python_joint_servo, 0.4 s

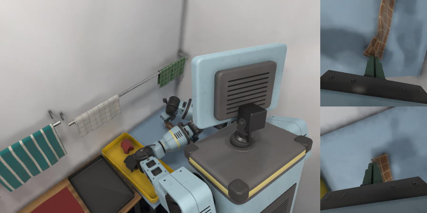R joints 73 6 -49 67 33 -91 -148, 616 -70 83, 25 2 -97, 15 -99 2, 2. L joints 79 2 -84 98 44 -90 99, 409 -100 85, 28 -14 -95, 13 -97 19, 2. Torso joints 463. Base. Camera -122 456 1099, 60 -39 -70, -52 -85 2
right.servo_j([1.276, 0.102, -0.861, 1.167, 0.576, -1.581, -2.584])
right.gripper.move(0.002)
left.servo_j([1.374, 0.044, -1.463, 1.705, 0.765, -1.566, 1.731])
left.gripper.move(0.002)
torso.move(0.463)
base.move(0.000, 0.000, 0.000)

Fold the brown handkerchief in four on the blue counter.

right.servo_j([1.275, 0.021, -0.933, 1.069, 0.501, -1.549, -2.543])
right.gripper.move(0.004)
left.servo_j([1.321, 0.148, -1.494, 1.782, 0.708, -1.479, 1.743])
left.gripper.move(0.004)
base.move(0.000, 0.000, -0.001)
